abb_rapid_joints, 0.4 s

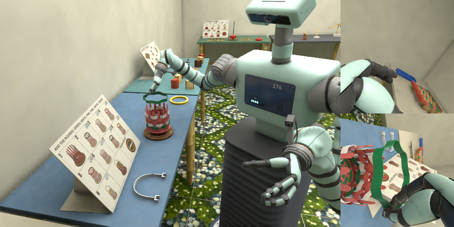R joints -27 44 70 125 124 -103 -37, 252 -539 215, 42 -38 -83, 67 74 0, 12, tips 18 34 104, 17 45 104, 3 73 105. L joints 22 18 -5 142 18 -86 130, 503 199 295, 80 -58 -15, -58 -81 -3, 81, tips 13 10 103, 18 -89 104, 3 -89 105. Torso joints 233. Base. Camera 856 366 641, -56 -69 -46, -76 64 -5
T_ROB_R: MoveAbsJ [-26.9,44.2,70.1,125.3,124.4,-102.7,-36.9], vmax, fine, tool0;
T_ROB_R: g_MoveTo 12.4;
T_ROB_R: Set_thumb [17.8,34.3,104.5];
T_ROB_R: Set_index [17.5,45.3,104.0];
T_ROB_R: Set_middle [3.5,73.4,105.4];
T_ROB_L: MoveAbsJ [22.1,17.7,-4.6,141.6,18.4,-86.0,130.1], vmax, fine, tool0;
T_ROB_L: g_MoveTo 80.6;
T_ROB_L: Set_thumb [12.7,10.3,103.3];
T_ROB_L: Set_index [17.8,-89.0,104.3];
T_ROB_L: Set_middle [3.4,-89.5,105.3];
Set_torso [232.7];
Set_base [0.0,0.0,0.0];

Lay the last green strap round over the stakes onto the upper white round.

T_ROB_R: MoveAbsJ [-26.2,41.6,66.7,124.4,122.3,-102.4,-38.8], vmax, fine, tool0;
T_ROB_R: g_MoveTo 0.0;
T_ROB_R: Set_thumb [18.7,38.4,103.2];
T_ROB_R: Set_index [17.2,41.4,102.6];
T_ROB_R: Set_middle [3.4,73.7,105.3];
Set_base [0.0,0.1,0.0];
